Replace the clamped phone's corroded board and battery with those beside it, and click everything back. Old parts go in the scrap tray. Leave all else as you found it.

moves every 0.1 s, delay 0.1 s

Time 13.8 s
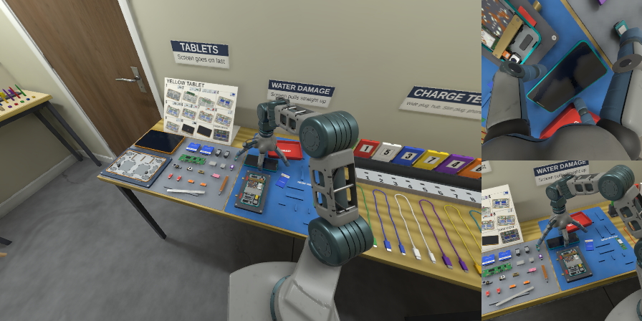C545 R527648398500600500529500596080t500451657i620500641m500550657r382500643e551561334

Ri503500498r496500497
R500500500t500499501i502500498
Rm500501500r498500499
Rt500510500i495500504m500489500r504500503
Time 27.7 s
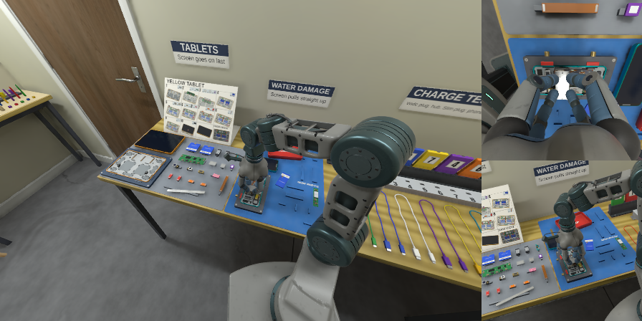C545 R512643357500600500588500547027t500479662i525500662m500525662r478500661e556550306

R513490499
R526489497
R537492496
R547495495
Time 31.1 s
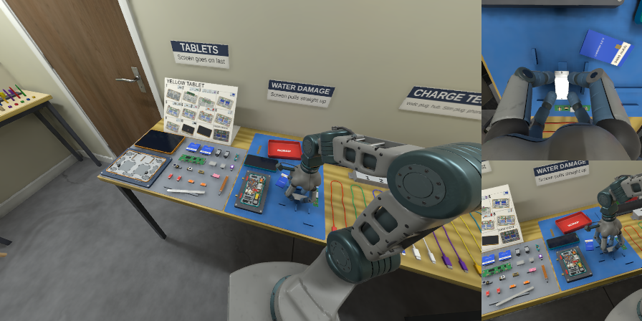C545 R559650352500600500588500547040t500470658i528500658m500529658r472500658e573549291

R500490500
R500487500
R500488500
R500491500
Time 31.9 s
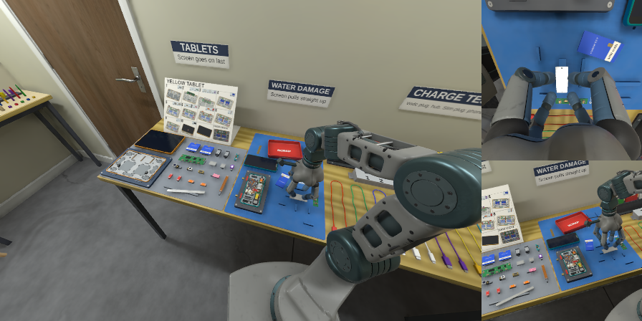C545 R559644352500600500588500547039t500471658i528500657m500529658r472500658e574549288

R499499500t500506500i539500506m500494500r461500505
R496495499500498500500t500502499i596500481m500497499r405500481
R491491499500495500500t500505498i587500481m500492497r413500481
R482490500500490500500t500505500i561500474m500495500r439500475
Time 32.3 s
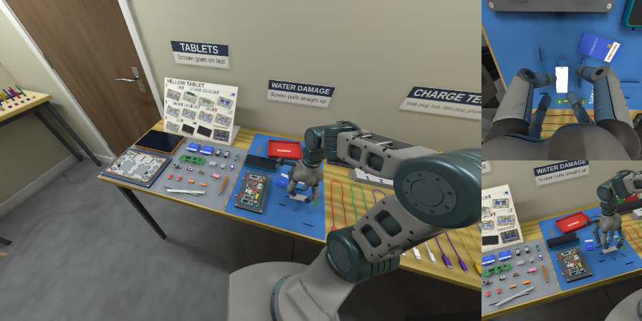C545 R558643352500600500588500548032t500475657i564500664m500525658r437500663e574549287

R474491500500486500500t500503501m500497501
R467493499500482500500t500502501m500498501
R463495498500480500500t500502500
R461498498499479500500t500504498i499500500m500494497r500500499
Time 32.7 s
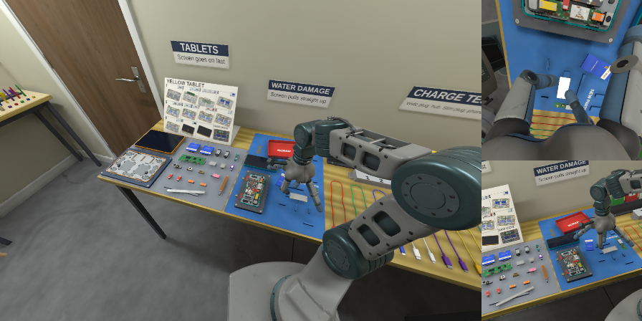C545 R548639351500600500577499564024t500478657i623500639m500521657r377500639e572549288

R461500498499479500500t500503500i500500499m500497500r499500499
R461503499500479501500t500502499i499500501m500496498r501500500
R461505499500479501500t500505498i497500503m500493497r504500504
R465507498500481501500t500501500i501500500m500499500r499500500
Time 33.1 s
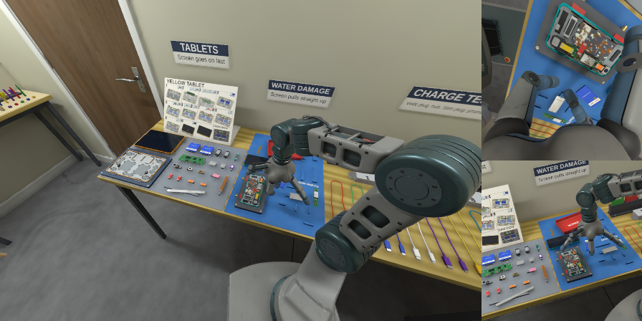C545 R532639351501600500554500584017t500482657i623500638m500517656r376500638e568549294

R470509499500484500500t500503499i498500502m500496498r502500502
R479511499500489500500t500496502i502500498m500506503r498500498
R487512499500493501500t500501500i500500499m500499500r500500499
R495512499500497501500t500497501i502500498m500505502r498500498
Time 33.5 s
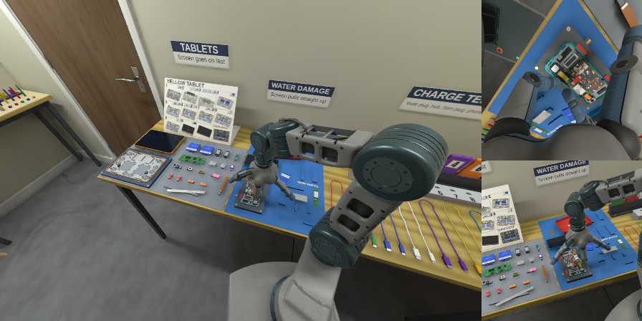C545 R519643350501600500532500595011t500484656i622500640m500514655r378500640e562549300

R499510500t500502499i499500500m500497499r500500501
R500508501500500500500t500505497i496500503m500492496r503500503
R500505500t500509496i493500506m500487494r507500506
R500503500i494500505m500490495
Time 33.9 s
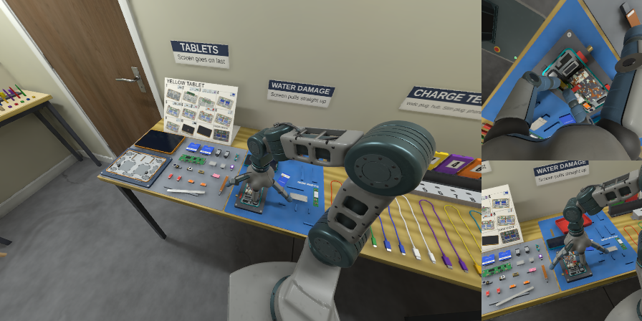C545 R517647350500600500529500596011t500484655i622500639m500514655r377500639e560549302

Ri493500505r507500505
R501500500t500492504i505500496m500511506r494500495
Ri508500494
hold
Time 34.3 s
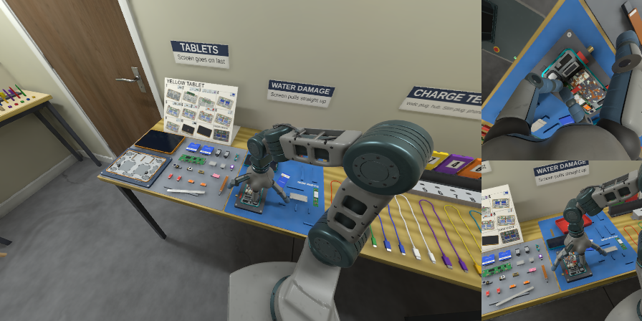C545 R517648350500600500529500596000t500489654i616500644m500508652r384500644e559549302

Rm500505502
Rm500505502
Rt500504501m500497501
hold
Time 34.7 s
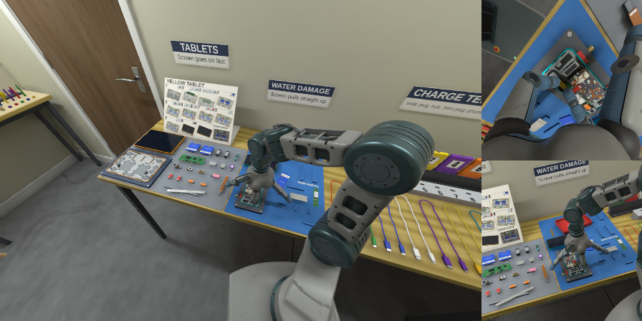C545 R517648350500600500529500596016t500482657i624500638m500517657r376500638e559549302

Rt500505500m500495500
Rt500506500m500494500
Rt500506500m500494500
Rt500505497m500493496
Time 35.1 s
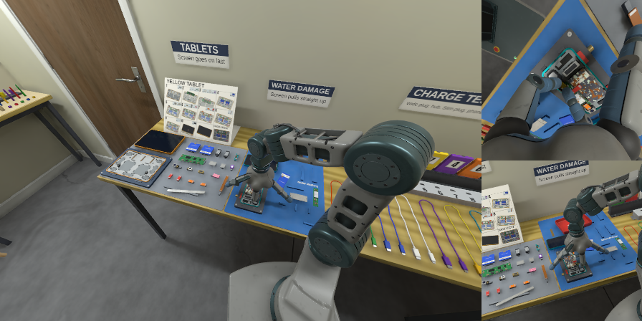C545 R517648350500600500529500596008t500486658i624500638m500514658r376500638e559549302

Rt500511492i497500503m500483489r503500503
Rt500518488i493500506m500473481r506500506
Rt500519488i493500506m500471480r507500506
Ri493500506r508500506
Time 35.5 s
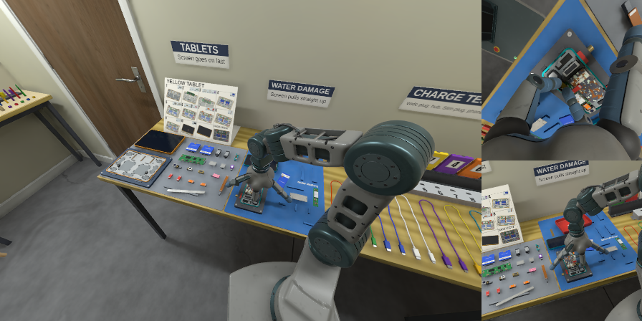C545 R517648350500600500529500596008t500486658i622500640m500513658r379500641e559549302

R500500500i493500505r507500506
R500498500i493500505r507500505
R500497500i493500505r507500505
R500496500i493500505
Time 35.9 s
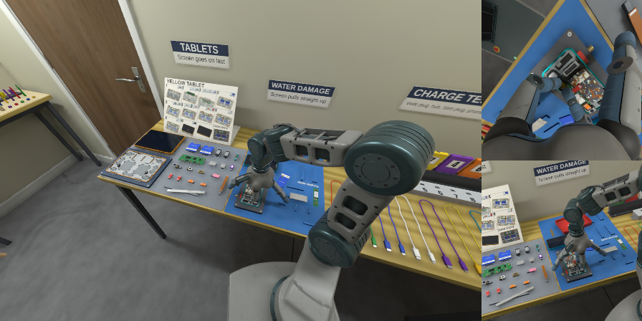C545 R518648350500600500529500596008t500486658i613500647m500513658r387500648e560549302

R500497500i493500505r505500503
R499497500
R499496500i499500500r503500502
R500495500i503500498r504500502
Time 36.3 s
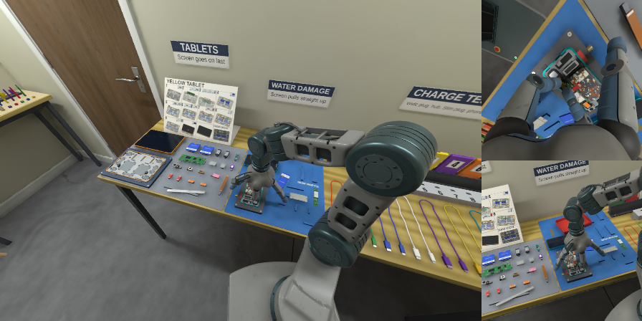C545 R517646350500600500529500596008t500486658i606500652m500513658r394500652e560549302

R502493500500497500500
R503491499500492500500i498500501r502500501
R506491496500482500500i498500501r503500501
R510492493500470500500
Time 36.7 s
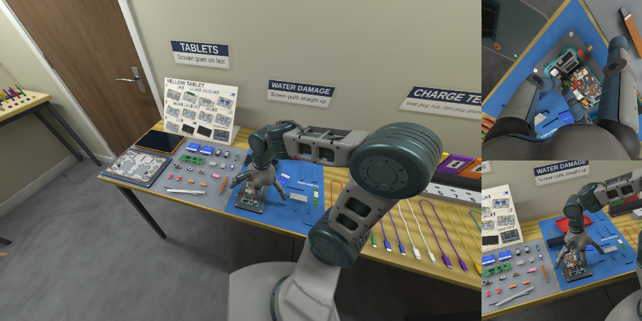C545 R518643350500600500524500597008t500486658i608500651m500513658r397500654e561549300

R515494491500460500500i498500501r503500501
R518497490500453500500i497500501r504500502
R519501489499449500500
R519504489499447500500i497500502
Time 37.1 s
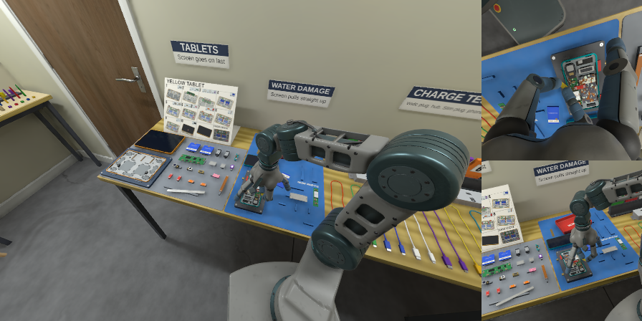C545 R524641346500600500470500595008t500486658i604500653m500513658r400500655e567549295

R518508489500450500500i495500502
R516511490500455500500
R512514492500464500500i498500501
R508517495500476500500i498500501
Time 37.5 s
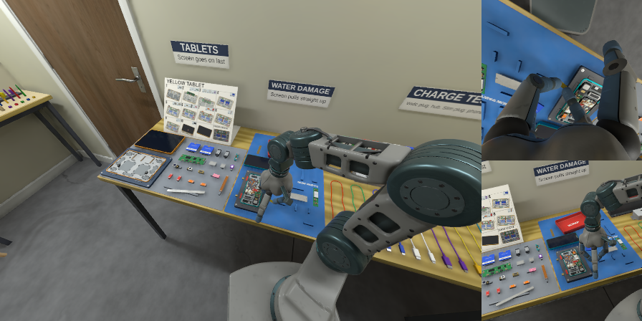C545 R531644342500600500414500551008t500486658i599500655m500513658r403500656e571549290

R504516497500487499500
R502513499
R500510500
R500507500
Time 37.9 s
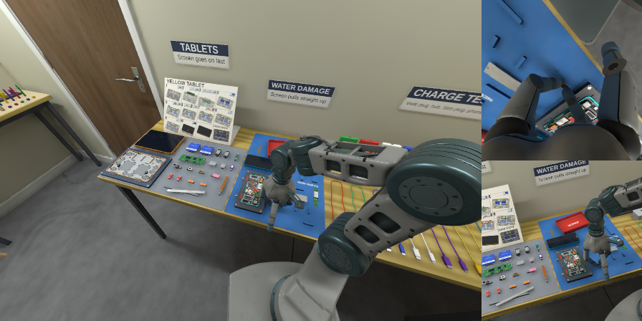C545 R534650340500600500404500529008t500486658i597500656m500513658r403500656e571549291

R500504500
hold
hold
R500500500t500518490i503500499m500474483r497500499
